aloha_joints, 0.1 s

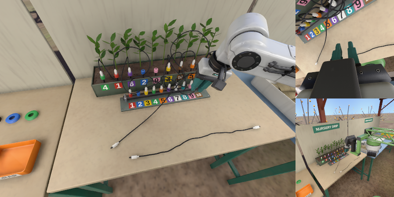R joints 68 80 -87 125 76 -85 75, 818 -83 190, 23 12 -97, -30 -93 -19, 19. Torso joints 459. Base. Head -12 50. Camera 518 179 536, 63 -13 -77, -21 -98 0
[1.186, 1.397, -1.521, 2.180, 1.335, -1.479, 1.310, 0.20, 0.459, 0.000, 0.000, 0.000, -0.209, 0.872]

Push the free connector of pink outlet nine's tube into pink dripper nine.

[1.134, 1.383, -1.479, 2.191, 1.474, -1.532, 1.461, 0.20, 0.459, 0.000, 0.000, 0.000, -0.208, 0.872]
